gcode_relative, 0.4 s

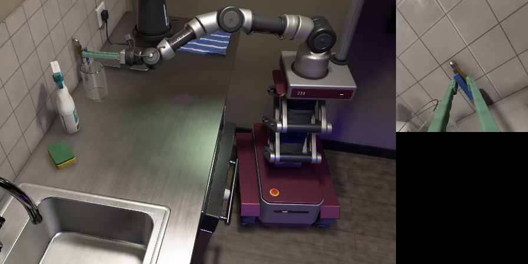R 167 -946 1042, -7 -100 0, -92 7 -39, 21. Camera 1503 -503 1940, -71 0 -70, -2 100 2

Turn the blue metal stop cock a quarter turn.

G91 G1 X-6.0 Y1.0 Z-1.8 A1.3 B19.7 C0.2 S36.3
